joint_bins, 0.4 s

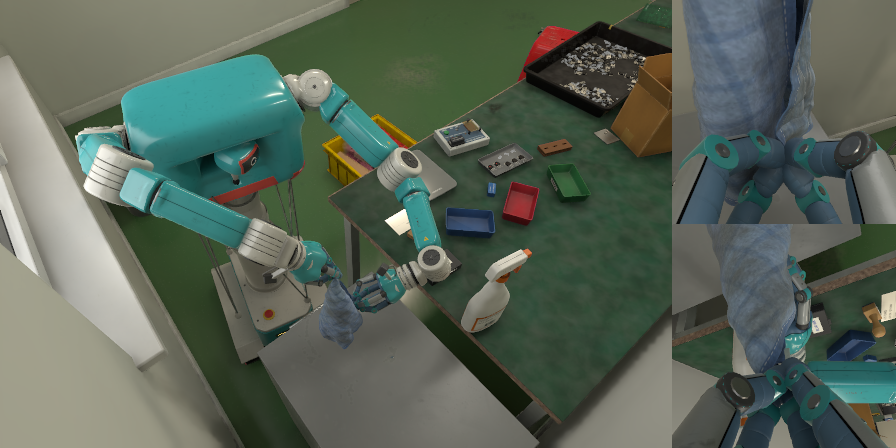R joints 124 18 -120 60 -8 46 89, 545 107 974, 5 57 -82, -54 71 46, 0, tips 0 -2 123, 6 0 128, 0 4 127, -7 0 128. L joints 53 37 -38 55 -55 80 -134, 550 152 812, -13 -92 -36, -73 -16 67, 1, tips 0 8 120, 7 0 119, 0 -6 119, -5 0 118. Torso joints 345. Camera 1002 -49 1756, -58 22 -79, 41 91 -5

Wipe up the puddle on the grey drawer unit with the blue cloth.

128 128 128 128 128 128 128 0 128 128 128 128 128 128 128 128 128 128 128 128 128 128 128 128 128 128 128 0 128 124 125 123 128 123 128 133 123 133 128 123 128
